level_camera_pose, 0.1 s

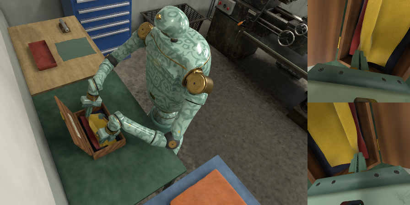R -295 1010 713, -26 89 -36, -80 -41 -43, 2. L -184 1010 540, -44 89 -9, 73 41 55, 2. Base. Camera 1077, 8 77 64, 99 -10 0
R426753428474589464420459457002 L454753385456589491573541555002 B500500500

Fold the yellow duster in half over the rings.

R426752428474589464420459457018 L454753385456589491573541555018
